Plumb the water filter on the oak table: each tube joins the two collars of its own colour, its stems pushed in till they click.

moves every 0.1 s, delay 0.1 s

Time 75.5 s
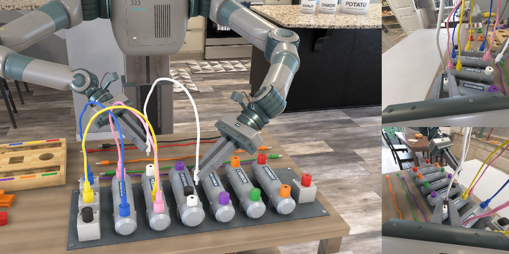C526 R469638494572558461452500412013e340583545 L503638457431557455445500584013e572581571

R503511500500501500500 L494513499
L497505502
hold
hold
hold
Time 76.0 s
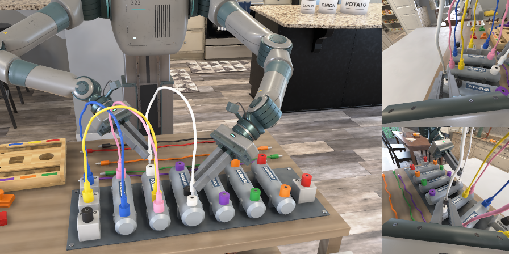C526 R470642493571558460451500413013e343587545 L501643456432557455445500583013e566585568

hold
R501499501
R502498502 L499498503
hold
R502498502
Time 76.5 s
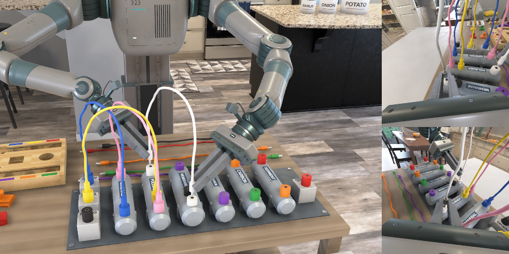C526 R471642493571558460451500413013e343587545 L501643456432557455445500583013e566585568

hold
hold
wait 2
R500501502
R500504501 L501500501
R500507501 L501503501
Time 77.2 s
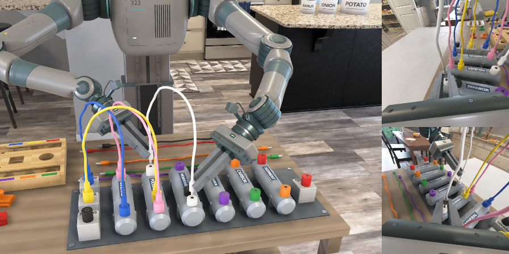C526 R471643493571558460451500413013e343587545 L501643456432557455445500583013e566585568

R501508501 L501506501
R501509501 L500508502
R501508501 L500508502
R500506501
L500504502
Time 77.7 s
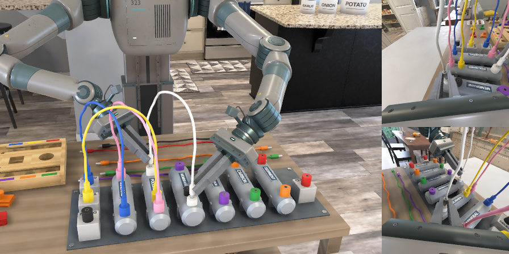C526 R471646493571558460451500413013e343590545 L501645456431557455445500584013e565587568

hold
hold
hold
hold
R501508502 L500508501
R501515502 L500515502
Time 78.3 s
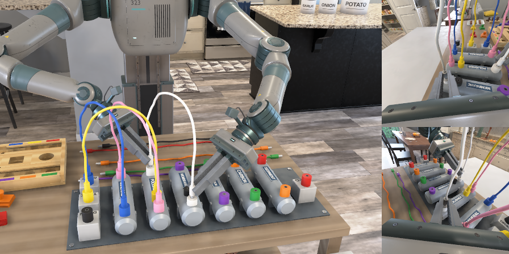C526 R471647493571557460451500413013e344591546 L501646456431557455445500583013e565587568

R501519502 L500519501
R500519502 L500519502
R501518502 L500519501
R501515502 L500514501
R501509502 L500508501
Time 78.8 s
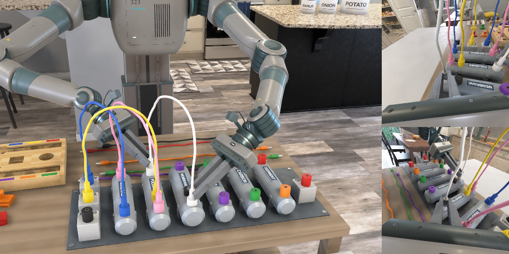C526 R471649493573555458451499413013e344594547 L501648456431555454445500583013e563591568

R501503502e503489493 L500501501
R501500502 L500498501502500497500e502488497
R501498502 L500496501
hold
hold
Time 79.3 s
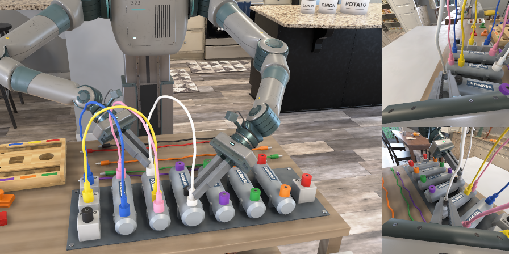C526 R471649493571557460451500413013e344592546 L501648456432557455445500583013e564588568

hold
hold
R501498502500500500511 L501496501499500500511
hold
hold
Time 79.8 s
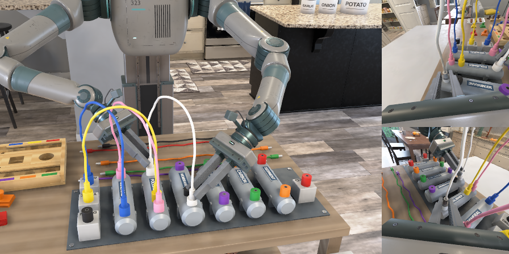C526 R471649493571558460451500413024e344591546 L501648456432558455445500583024e564587568

hold
R499499502 L501499503
R493496505500499501500 L506496508501500500500
R486491511501498502500 L513491515502500498500
R477486521504496507500 L524484529504502493500
R470484531507493513500 L532479544508504487500
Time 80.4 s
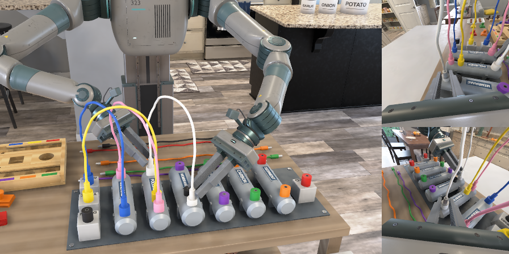C526 R469648494571558461452500413024e342589546 L503647457432558455445500583024e567586569

R467484539509490519500 L537478560511505482500
R467487545510488523500e496438491 L539480571513506479500
R469491547511487525500 L539486577513506478500
R470495545510487525500 L539491580513507477500
R471499542509487525500 L538498582513507477500e523446523
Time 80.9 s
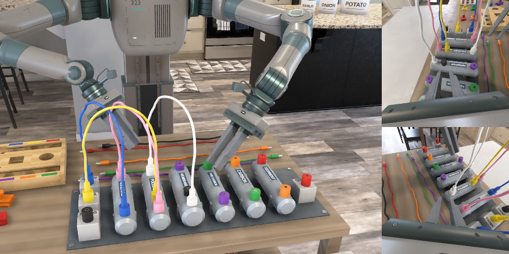C526 R457642508558578476463499407024e337569545 L516639480446578468450501587024e585563578

R473501539508487525500 L538501583513507477500e518450522
R474503537507487526500 L537504584513506476500
R475503536506487526500 L536506584512506476500
R476505535506487527500 L536508584512507476500
R477505534505487527500e540479480 L535509584512507476500e511484517
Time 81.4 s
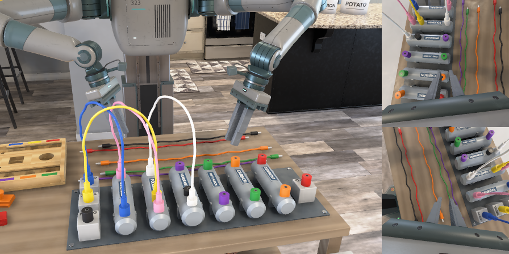C526 R445643524531595493480499402024e343557540 L531640513472595486458501591024e594542588

R478506534504488527500e545480479 L535509583511507475500e513499516
R478506534502488527500 L534510583510507474500e512506513
R478508534501487527500 L534511582510507474500e510511509
R477510536500487528500 L532513581509507474500e506518504
R476513536499487528500 L531517580509507473500e503525498
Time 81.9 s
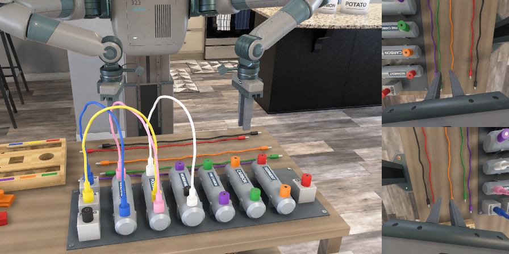C526 R436646537494600500498500400024e360549533 L545644547505600501467501594024e600540596

R476517535498487528500 L531521578508506473500e499534493
R477525535497487527500 L529527574508506473500e495540486
R478532533497488526500 L526533567507506474500
R483536527497489522500 L519536551506506477500
R489535518497491517500 L512535534504505482500
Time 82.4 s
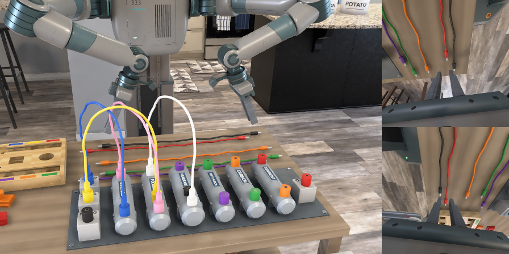C526 R427654552457590492517500401024e388553526 L557654578541591510476500597024e600553594

R494525510498495510500 L505524517503503489500
L502513508
R498504502
L499500502500500499500
hold
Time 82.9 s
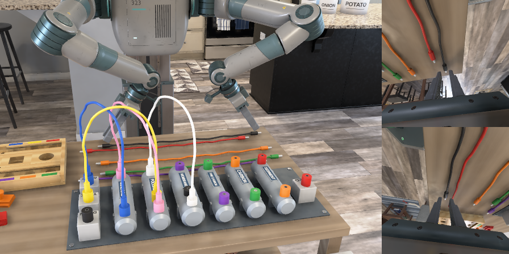C526 R424664556444582486524500403024e402563526 L561664587556582511480500598024e594563586

hold
hold
hold
hold
R498500501
L499499500
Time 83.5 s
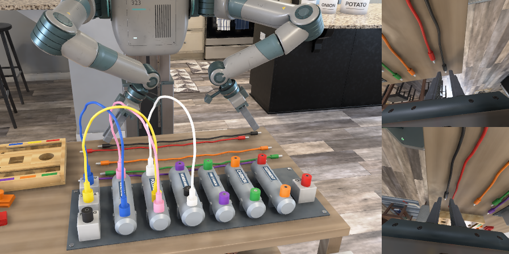C526 R424664556445582486524500403024e402563526 L560664587556582511480500598024e594563586

hold
hold
hold
hold
R498504501499501500495 L499504501500499500495
R498508500499502500500 L499509502500498500500
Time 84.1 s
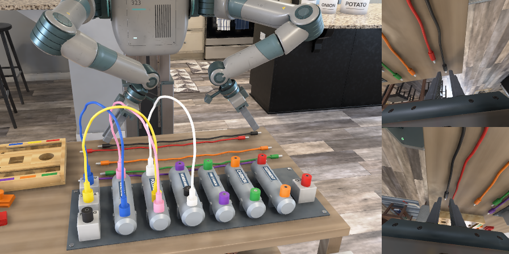C526 R424664556445582486524500403024e402563526 L560664586556582511480500598024e594563586

R498514500500502500500 L499514502
R499516500 L499516501
R499515501500501500500 L499515501
R499512501 L499512501
R499507501 L499507501
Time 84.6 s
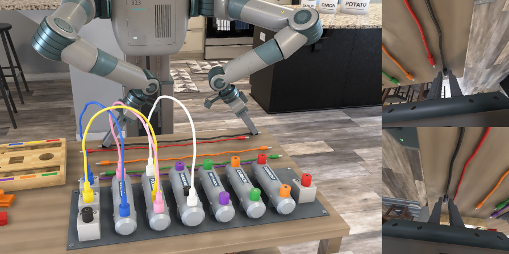C526 R424669556444582487522500402019e402567526 L560669587556582513479500598019e593568585

hold
hold
R499501501500500500481 L499501501500500500481
hold
hold
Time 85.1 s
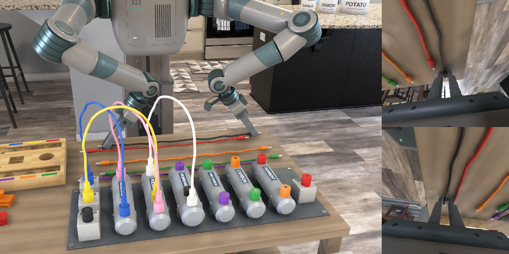C526 R423671556444582487522500402014e402569526 L560671587556582513478500598014e592569585

hold
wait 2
R500493500502500492500 L498493501498500509500e522495524
R500484499504500483500 L498485500496500517500e540488547
R499472496506500474500 L497473498494499526500e557476573
R499463494507500468500e396457514 L495463495493500532500e558468589
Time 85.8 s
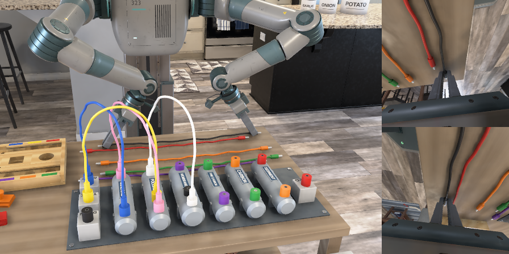C526 R424669555450586489522500402013e397566526 L560669586550586511478500598013e598568591

R499458487507500464500e385453527 L491458488492500535500e551468594
R499456480507501463500e380459541 L487456481492500536500e541474591
R499454471507502463500e381471554 L482457471491499536500e528483576
R498453461507504463500e389485563 L477457461491498536500e517490558
R497452451506505464500 L472457451491497536500e510494536
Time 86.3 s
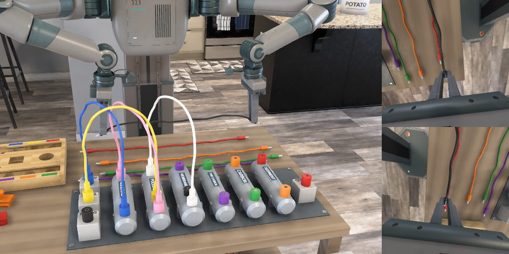C526 R423653550495600499521500402013e351549537 L557654581505600502478499598013e617556627

R494452441505507465500 L467459441491495534500
R492452433504509466500 L463461433490494532500
R491454428502511469500 L459465428491493529500
R490457424501513472500 L459468425491492526500
R492460422500514477500 L460471424492492522500e486506457
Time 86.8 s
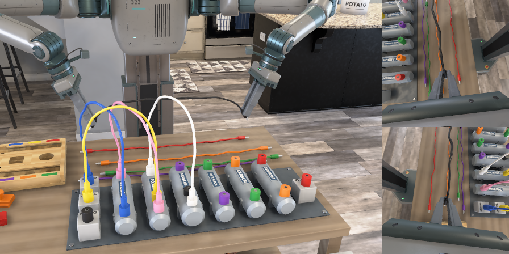C526 R422634526543590506511501401013e320550560 L543637557459591488472500596013e619555632

R494462421499514481500 L462473424493491519500e484506454
R497464420498514485500 L465474425494491515500e481502452
R501467419498515487500e519502479 L468475427495491512500
R506472418498515489500e526502473 L472476428495491509500
R511478416498515491500e534501467 L475478428496491508500
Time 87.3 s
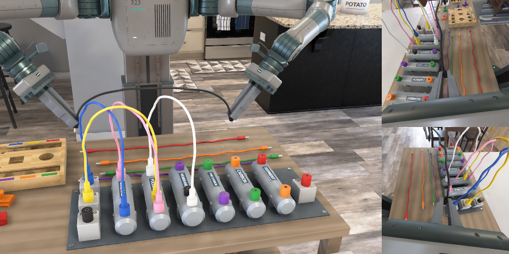C526 R420619493566575495491500400013e319554560 L529626525439575474461500592013e613557614

R517487416498515492500 L477483428496491508500
R523498418497515492500 L477490427496491508500
R528514424496514492500 L474502426495491508500
R530529434496512491500 L468515428495492508500
R528543448496510492500 L461529434495494507500
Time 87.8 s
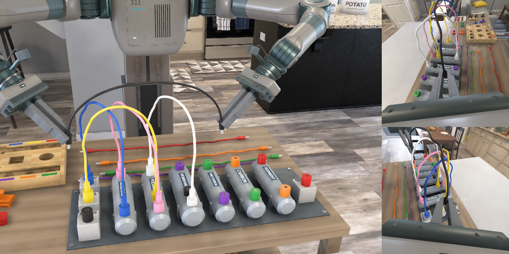C526 R426614458572566479472501404013e335557546 L520619494435566463450500586013e601560595

R525550462497508493500 L457539442495496506500
R520553478497505495500 L456545453497497504500
R515550489 L459545464498498503500
R510544498e522531493 L467541477
R506534501e518523495 L477534488
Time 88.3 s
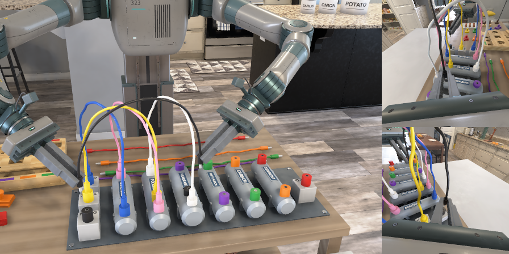C526 R435633442576558469462500407013e349574538 L504633470432558455445500583013e583576578

R504520503500500500500e513514496 L488522496
L495511500
hold
R501500502
hold
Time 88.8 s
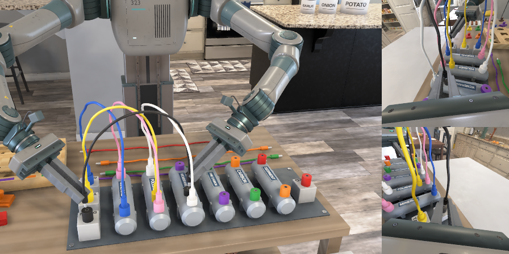C526 R437643442576558469462500407013e352579538 L499642466432558455444500583013e576583574

hold
hold
R501498502
R502497502 L501499503
R502497502
hold
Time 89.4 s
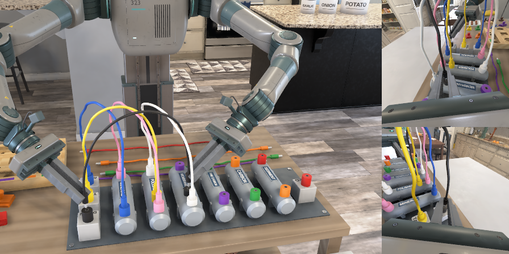C526 R437643442576558469462500407013e352580538 L498643466432558455444500583013e576583574

hold
hold
R501500502 L500500501
R501503502 L500501501
R501505502 L500503501
R501507501 L500506501
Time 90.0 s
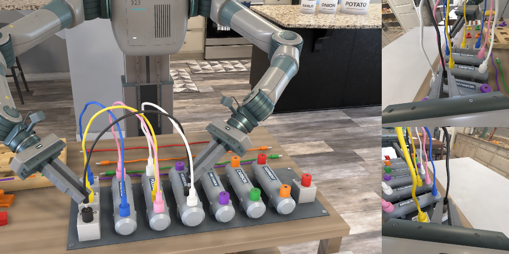C526 R437643442576558469462500407013e352580538 L499643466432558455444500583013e576583574

R501508501 L500508501
R501508502 L500508501
R501505502 L501505501
hold
hold
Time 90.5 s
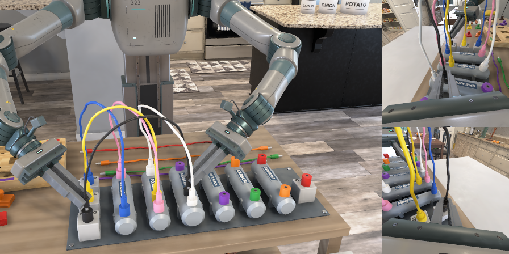C526 R437646442576557469462500408013e353582538 L498646466432558455444500583013e575585574

R501502502
hold
hold
R501508502 L500508502
R501515502 L500514502
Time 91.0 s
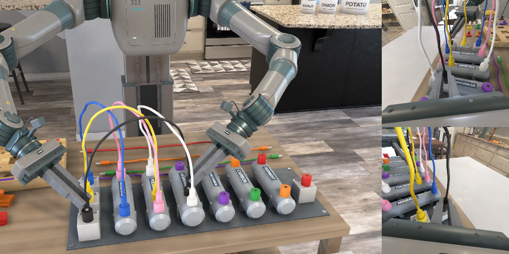C526 R437646441576557469462500408013e353582538 L498646466432558455445500583013e575586574

R501519502 L500519502
R501520502 L500519502
R501518502 L500518501
R501515502 L500515501
R501509502 L500509501
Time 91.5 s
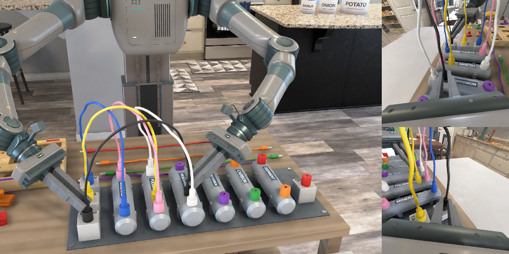C526 R437649442577555468462499408013e355586538 L499648466431556453444500583013e574589574

R501503502 L500502501
R501500502 L500499501
R501498502 L500498502
L500497502
R501497502 L500497502500500499500
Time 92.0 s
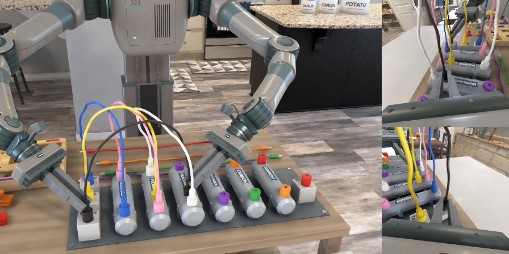C526 R437649441576557469462500408013e354584538 L499648466432557455444500583013e574588574

hold
hold
hold
hold
R501497502500500500511 L500497502500500500511
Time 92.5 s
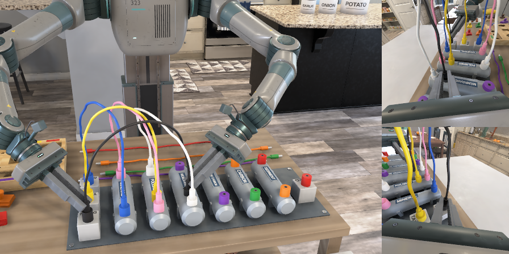C526 R437649441576558469462500407013e354584538 L499648466432558455445500583013e575587574

hold
hold
R500500502 L501500502
R497498503 L504499504
R491494507500500501500 L511495508500500499500
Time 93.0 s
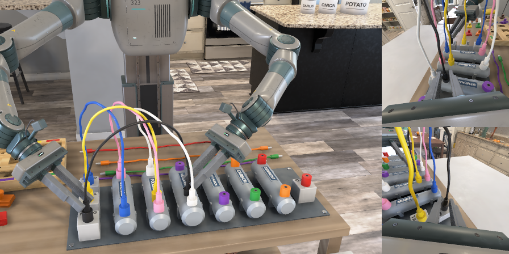C526 R438648442576558469462500407024e354583538 L498648466432558455445500583024e575586574

R481487515502497505500 L521488519503501495500e517479506
R472479526504493512500 L531479531507503488500e523453505
R467475538507490520500 L540474545512505481500e525434506
R467476549508487526500 L546474557515507474500
R471482557509485531500 L551480567518508470500
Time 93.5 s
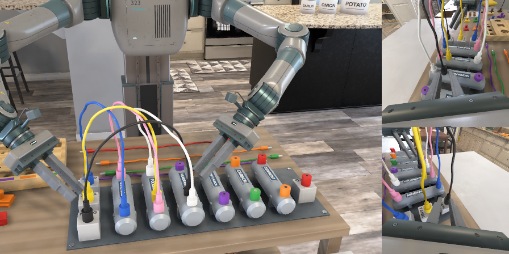C526 R430643448571566475467500405024e347574540 L507643474438567460447501585024e583574577

R476491562508484535500 L554488573519508467500
R482497565508483537500e515442493 L555496575519508464500
R486501567506483539500e524443491 L554502575519509462500
R489502568504482540500e532447489 L552506574518509461500
R490503568502482540500e536459488 L551510572518509460500e481466491
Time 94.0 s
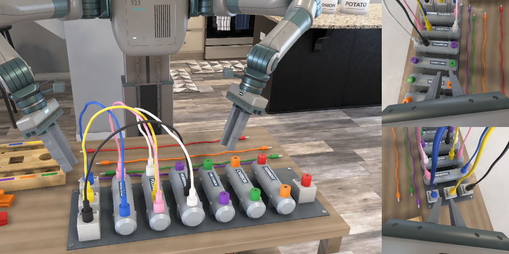C526 R421639473536593496489499401024e346550539 L527638503472595486457501590024e588546581

R493509565500482540500e543475484 L550516566517509460500e479485485
R496517560498482540500e551494479 L550524560516509459500e479509480
R502531548496483538500e562513474 L547535548514509461500e479532476
R508547532495485534500e570535472 L544546535511508464500e479550474
R511555518495487528500e570544475 L535550522509507470500e477557475
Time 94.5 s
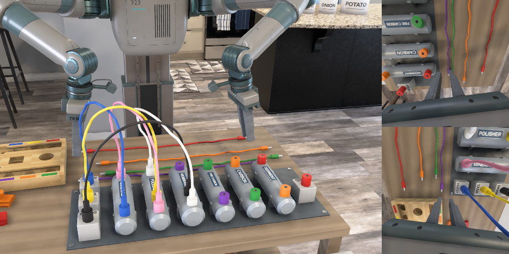C526 R418645498482598497515499401024e362540534 L547646529526596508469500595024e582540577

R510553509496490521500e558545482 L523547513506505477500
R506539505497493513500e541539489 L512535507504504485500
R502522503 L504519504
hold
L499502502500500499500
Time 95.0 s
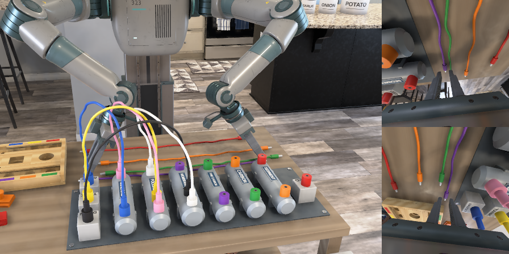C526 R421664502455589487528500404024e383555527 L557663534555583514476500597024e574557569

hold
R500499501500500500500 L500500501
R500500501500501500495 L500500501500500500495
R499504500500503500500 L499503501500501500500e501510501
R499508500500505500500 L499507501500502500500
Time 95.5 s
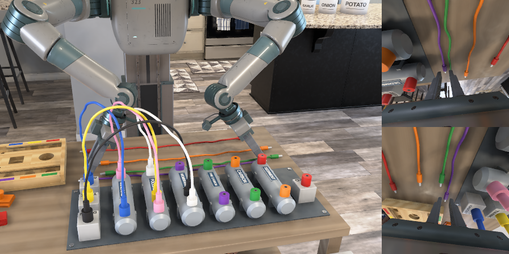C526 R421664502455589487528500404019e383556526 L557664535556582514476500597019e573558569

R499513500 L499513502e504523503
R500515500 L500515501e502523502
R500515500 L500516502
R500511500 L500512501
R500507501 L500507501
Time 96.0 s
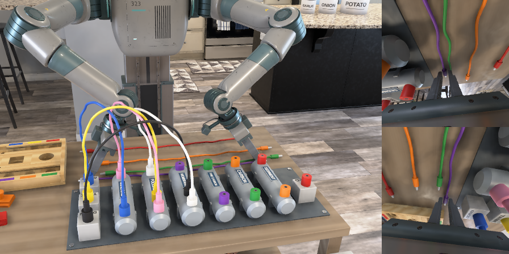C526 R421670502455588489524500403019e384560526 L557669535556582513478500597019e574565569

hold
hold
R500501501500500500481 L500505501499500501481
hold
hold
